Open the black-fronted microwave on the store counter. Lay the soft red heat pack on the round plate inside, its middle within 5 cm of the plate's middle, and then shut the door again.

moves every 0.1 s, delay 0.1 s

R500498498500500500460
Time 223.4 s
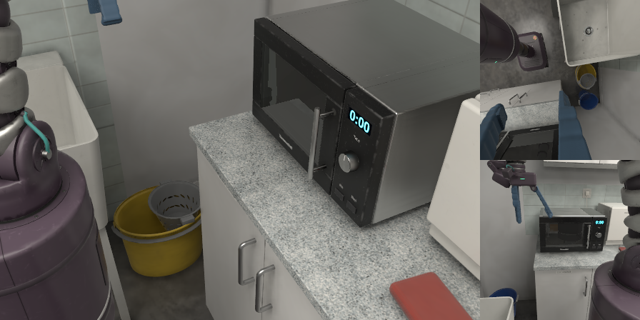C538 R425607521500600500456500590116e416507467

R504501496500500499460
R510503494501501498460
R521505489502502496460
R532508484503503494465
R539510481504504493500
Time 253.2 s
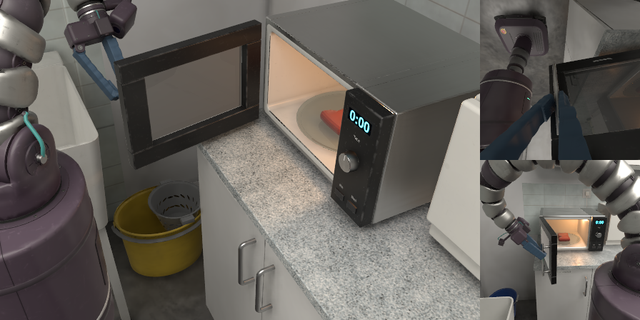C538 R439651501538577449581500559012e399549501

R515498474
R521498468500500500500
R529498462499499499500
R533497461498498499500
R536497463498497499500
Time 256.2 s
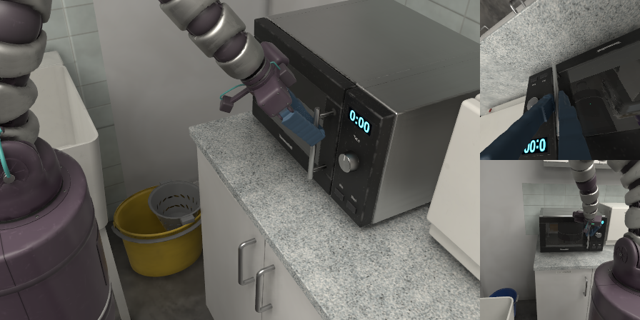C538 R544652467564576509485500599012e454548467

R500497496500500499535
hold
hold
hold
hold
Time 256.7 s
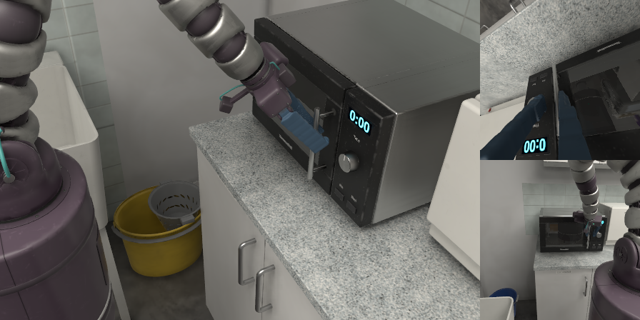C538 R544651467564576510485500599046e454548468

hold
R499497496
R494494499
R487489501
R476481501
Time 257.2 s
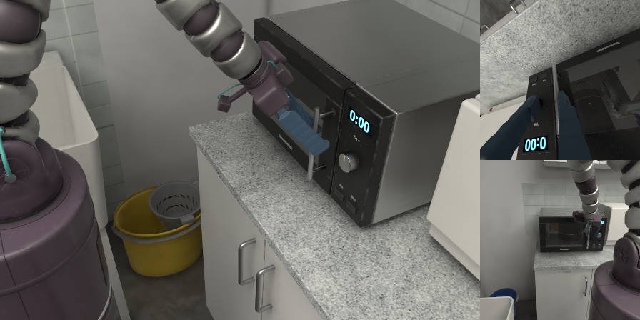C538 R542650467565576510485500599047e453548468

R470473499
R469462496
R471455496
R476455499
R480460499
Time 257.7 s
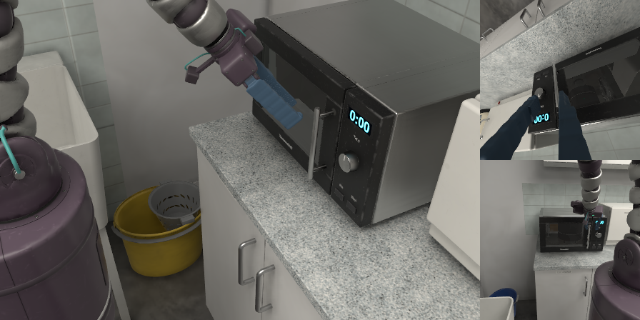C538 R527632466565575510485499599047e438531459

R485468498
R490477499
R495489500
R498496500
hold
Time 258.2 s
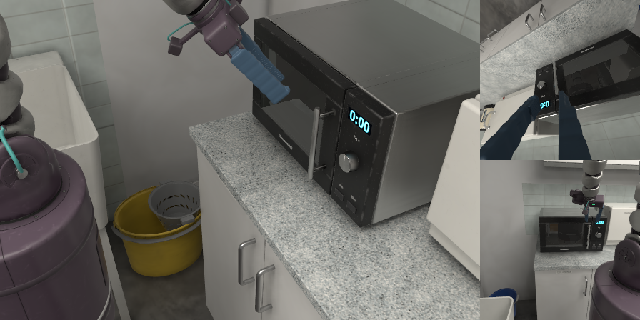C538 R521620466565576510485500599047e433517445

hold
hold
hold
hold
hold
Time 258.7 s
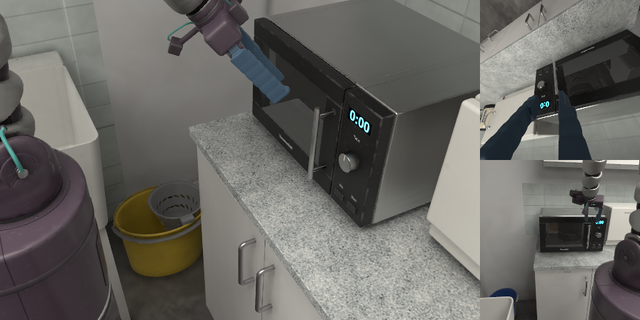C538 R521620466565576509485500599047e433517445

hold
hold
hold
hold
hold
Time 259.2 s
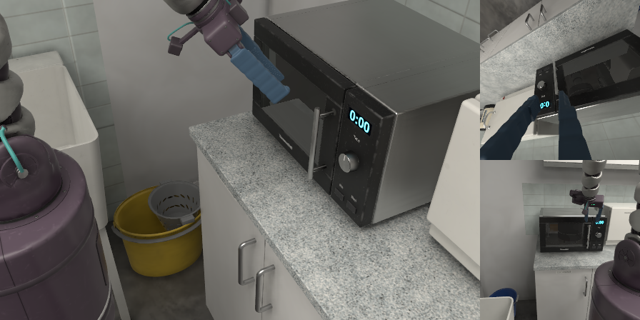C538 R521620466565576509485500599047e433517445

done
